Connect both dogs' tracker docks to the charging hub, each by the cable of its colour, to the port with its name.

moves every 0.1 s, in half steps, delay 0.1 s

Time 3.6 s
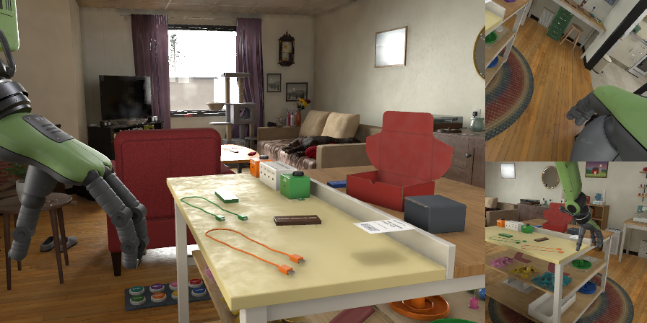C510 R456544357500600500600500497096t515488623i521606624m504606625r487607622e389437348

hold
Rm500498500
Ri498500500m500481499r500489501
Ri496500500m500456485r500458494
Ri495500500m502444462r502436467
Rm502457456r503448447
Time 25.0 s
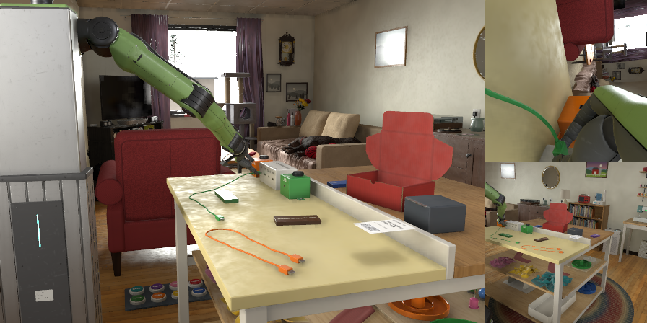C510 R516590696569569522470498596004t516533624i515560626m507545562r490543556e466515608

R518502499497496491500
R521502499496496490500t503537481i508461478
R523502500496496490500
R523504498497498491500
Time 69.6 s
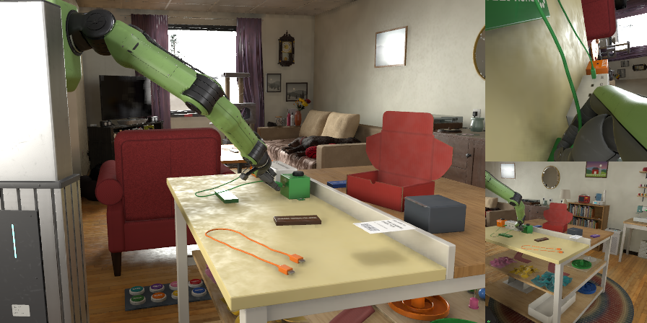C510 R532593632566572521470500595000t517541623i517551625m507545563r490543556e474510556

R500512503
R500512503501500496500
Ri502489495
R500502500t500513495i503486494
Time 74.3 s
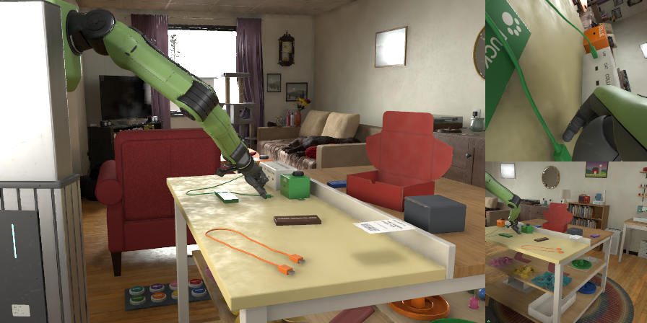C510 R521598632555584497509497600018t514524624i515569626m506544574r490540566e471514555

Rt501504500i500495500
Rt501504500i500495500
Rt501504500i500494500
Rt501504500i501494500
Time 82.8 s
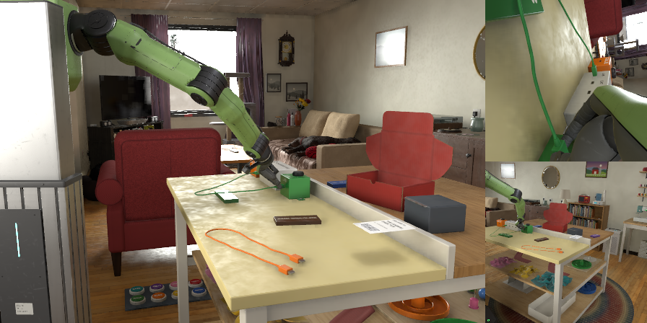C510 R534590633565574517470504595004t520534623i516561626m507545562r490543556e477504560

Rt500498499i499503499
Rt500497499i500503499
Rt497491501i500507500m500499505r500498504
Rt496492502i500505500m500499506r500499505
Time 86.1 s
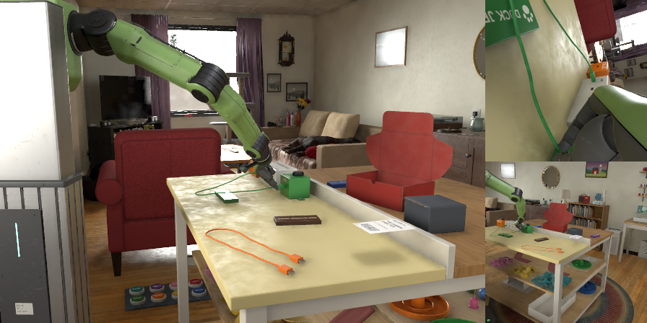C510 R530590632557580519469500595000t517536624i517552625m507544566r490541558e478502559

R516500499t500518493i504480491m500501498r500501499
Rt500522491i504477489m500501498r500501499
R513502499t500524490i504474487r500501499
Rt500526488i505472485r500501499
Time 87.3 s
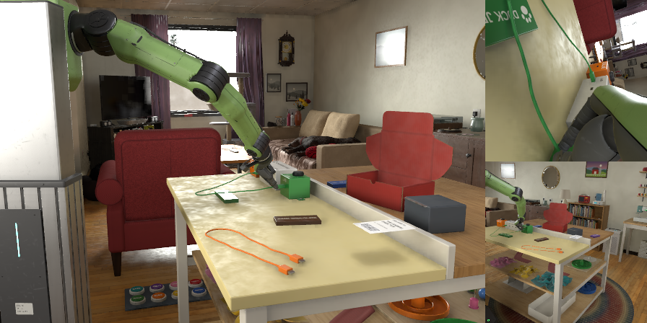C510 R530590632557580518469500595000t516537624i517552625m507545562r490543556e479501559

Rt502525489i506473486
Rt503527488i506471485
Rt503526489
Rt502517493i504482491m500499503r500499502
R499500499t500500499i500502499m500498507r500499505
Rt500488501i499517500m499500508r500498509
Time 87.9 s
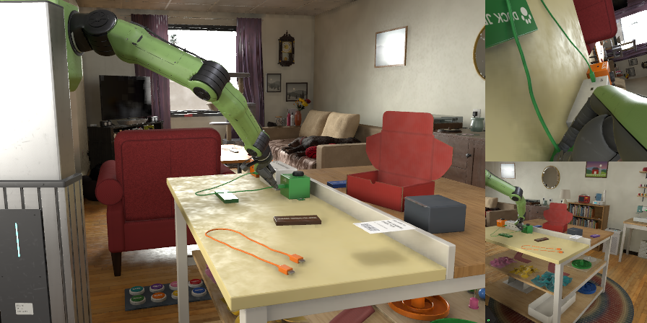C510 R530590631556581518469500595000t516537624i517551626m507545563r490543556e479500559

Rt499486501i498519500m499501506r500498508
Rt500486501i499518500m500500505r500499505
Rt499494500i499507500m500499504r500500502
Rt500499500i500501500r500500501
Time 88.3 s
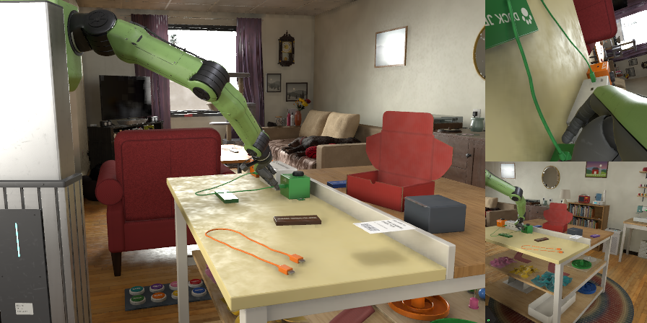C510 R530590631556581518469500595018t515524624i515570625m506544572r490540565e479500559

R499498501
R496490499499494504500
R492478497498488510500
R487468496495482515500
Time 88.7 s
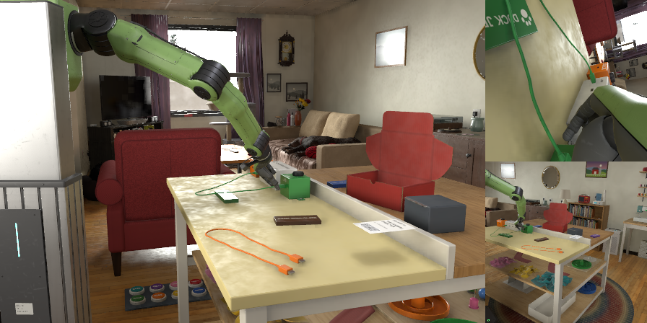C510 R530589631555581519468500595019t515523624i515571625m506543574r490540566e480499559

R483462497494478520500
R480460500495476524500
R477460502497478525500
R472460511502478526500
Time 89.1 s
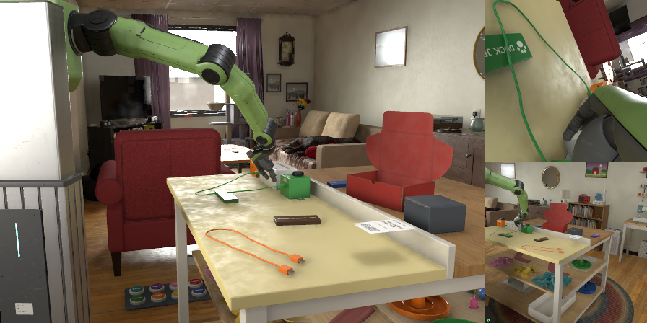C510 R526582631540589524454497589019t515523624i515571625m506543574r490540566e484488562

R467460518508478526500
R464460521512480524500
R464462521512482521500
R469468516510486516500
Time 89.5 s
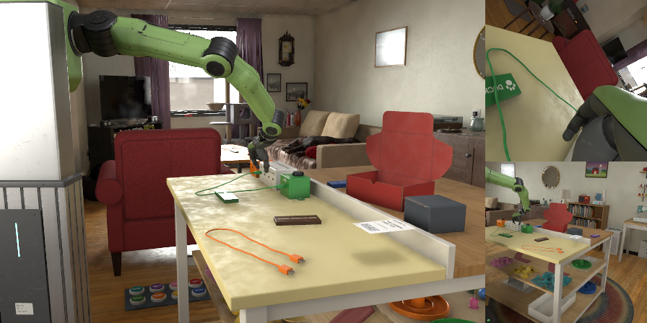C510 R518574635519593533442484580019t515523624i515571625m506543574r490540566e486484566

R479476512508490511500
R487486507
hold
hold
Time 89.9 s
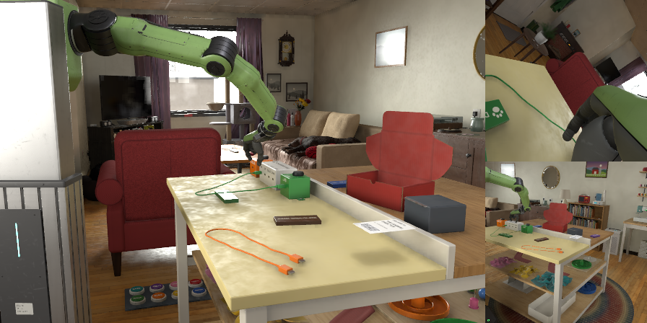C510 R513568638508592539438474574019t515523624i515571625m506543574r490540566e486484567

R500500500500500500500
R500502500
R501508504501506499500
R504518513504514496500
R505530520506522492500
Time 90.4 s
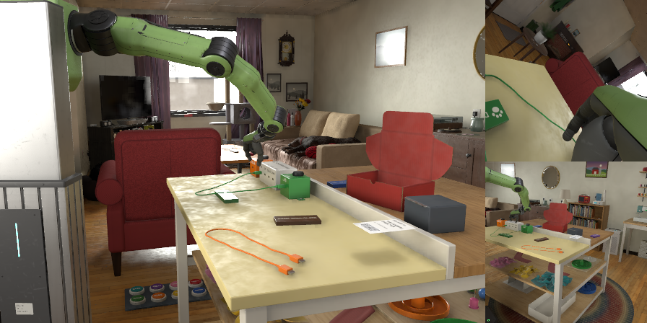C510 R513569638509592539439474575019t515523624i515571625m506543574r490540566e486484566

R505538526506528492500
R505540528504532490500
R507538530503532489500
R507532530500532486500
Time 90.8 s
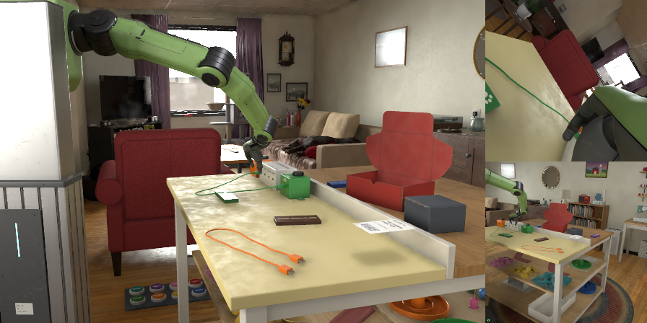C510 R515576643522589540453474584019t515523624i515571625m506543574r490540566e483492563

R505528528499530484500
R505520526496530482500
R505514523493530481500
R504506518492528483500
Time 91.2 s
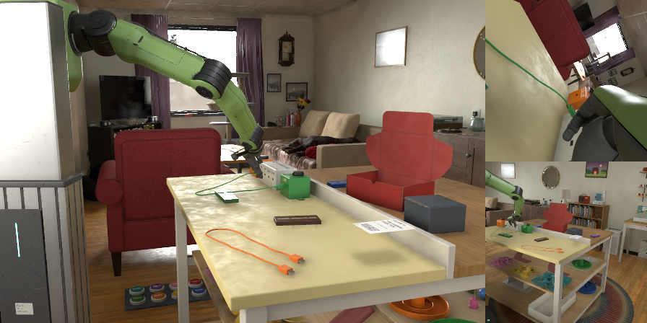C510 R517582649540586532471479593019t515523624i515571625m506543574r490540566e480500561

R501502516489526483500
R501496513488526481500
R500492508486526483500
R500490506489522486500
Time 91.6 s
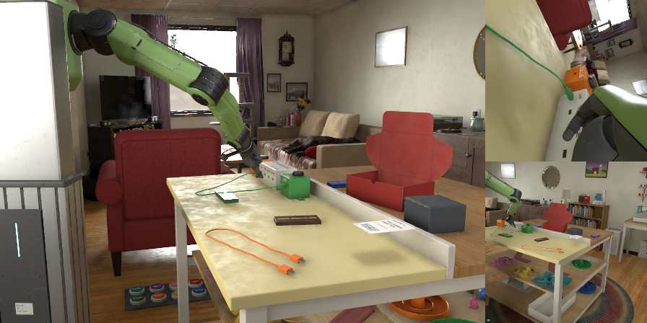C510 R518583651556581515489489599019t515523624i515571625m506543574r490540566e477504562

R499492501490516490500
hold
R500498500499502499500
hold
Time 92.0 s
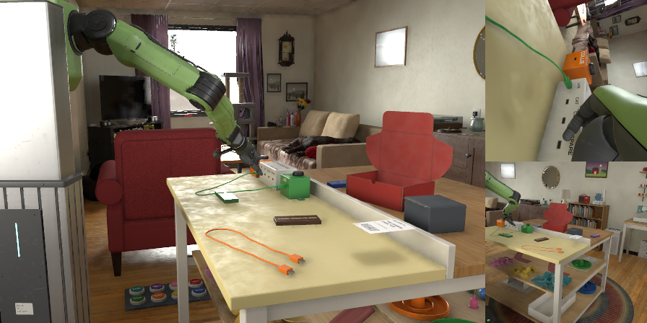C510 R518581652563577503500496600019t515523624i515571625m506543574r490540566e476507563

hold
hold
B500500495
B499500485
B498500473
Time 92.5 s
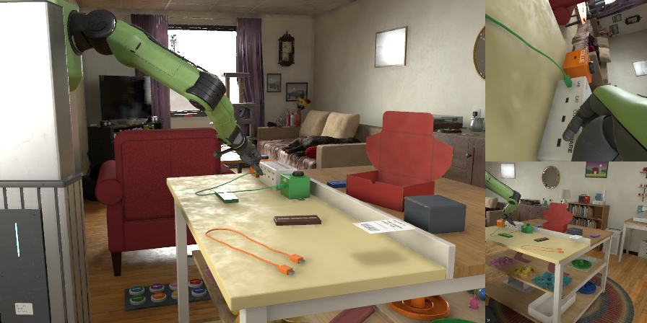C510 R519581650563577502501496600019t515523624i515571625m506543574r490540566e476508563

R500498497 B497500463
B496500454
R500500497 B495500445
R500500497 B495500438
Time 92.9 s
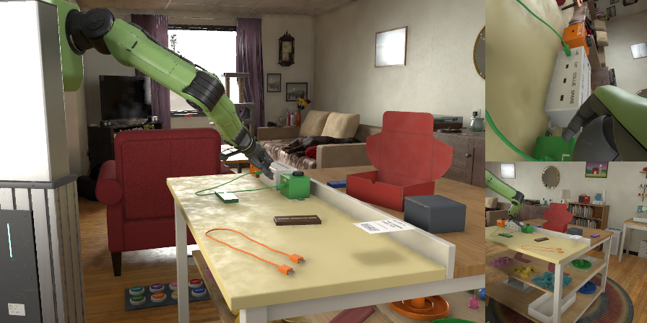C510 R528581629563577495513496599019t515523624i515571625m506543574r490540566e475507550

B495500432
B494500427
B493500422
B493500420
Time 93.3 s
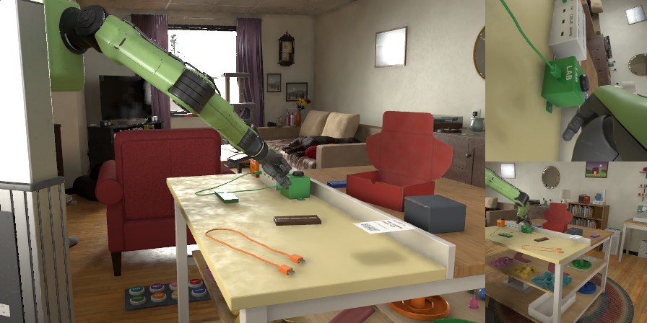C510 R538581590561577482533497594019t515523624i515571625m506543574r490540566e470507525

R500498497 B494500419
B494501420
B494500422
B494500426
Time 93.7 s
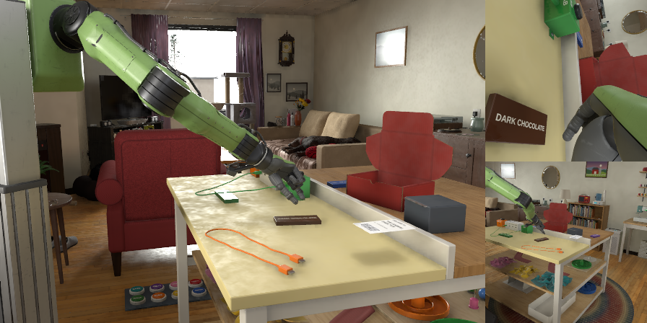C510 R539581544554577468555496584019t515523624i515571625m506543574r490540566e457507497

R499500501 B494500431
B494500438
R500500503 B495500446
B496500454
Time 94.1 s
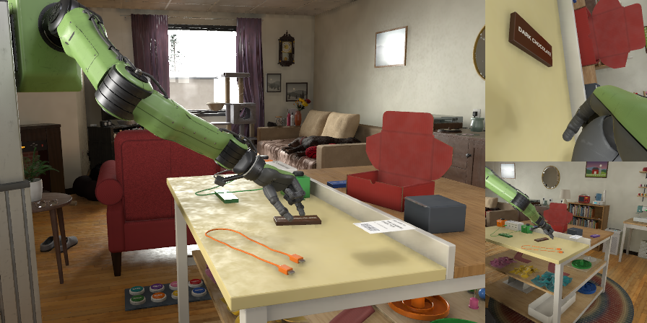C510 R531581507547577458570496571019t515523624i515571625m506543574r490540566e441507476

B497500463
R500498503 B498500474
B499500485
R501500504 B501500494
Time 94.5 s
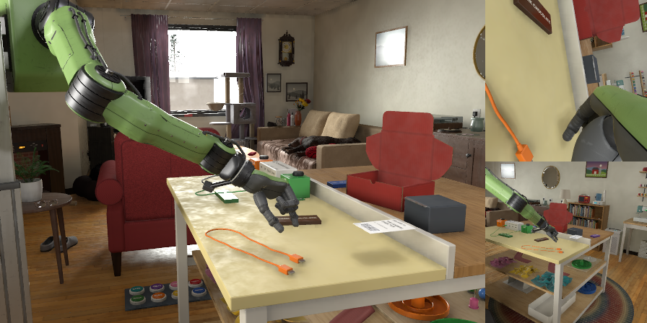C510 R524581489542577453577496564019t515523624i515571625m506543574r490540566e430507466

B510500494
B520500489
B524500487
B516500493
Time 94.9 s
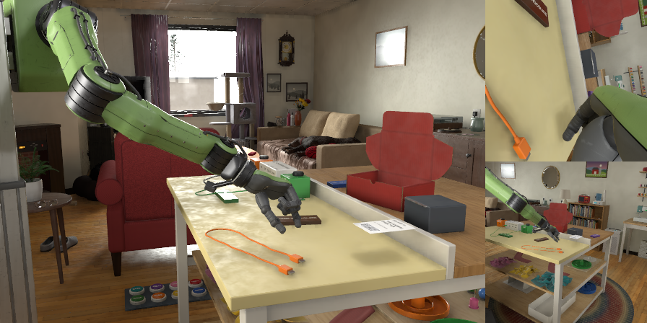C510 R526581487541577452579496561019t515523624i515571625m506543574r490540566e430507466

hold
hold
hold
hold
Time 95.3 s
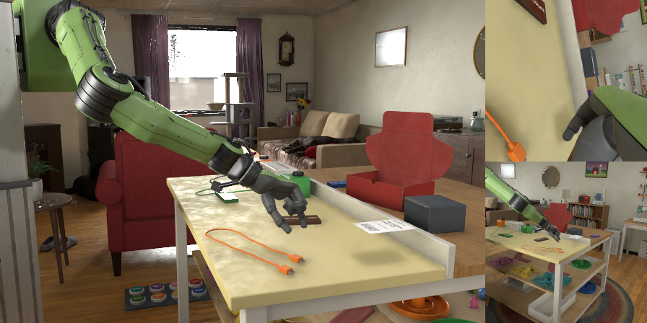C510 R528581488541577451579496561019t515523624i515571625m506543574r490540566e433507468

hold
hold
hold
hold
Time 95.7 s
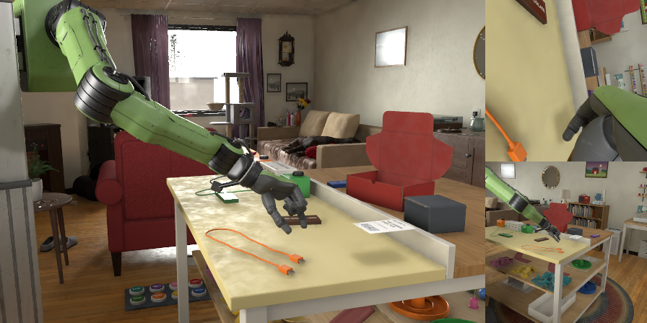C510 R529581488541577451579496561019t515523624i515571625m506543574r490540566e433507468

hold
R501516501i500499500
R501536501
R500552503501502501500
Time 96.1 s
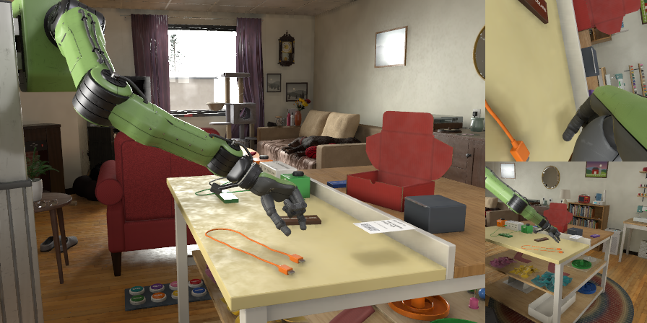C510 R528583488541577451579496561019t515523624i515571625m506543574r490540566e432509468

R500560503
R500556503501500501500
R500542503
R501526501
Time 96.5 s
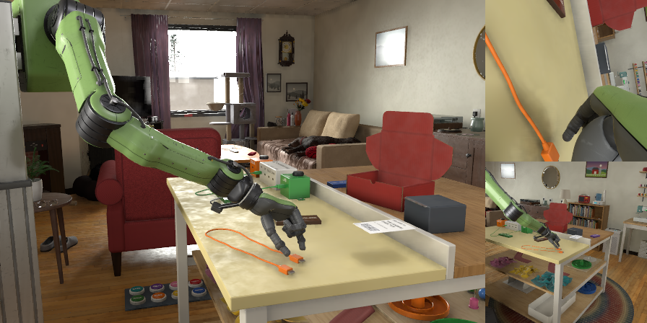C510 R528595488540578452580496560019t515523624i515571625m506543574r490540566e430520476

R500516500
hold
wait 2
R499502501
R497502503
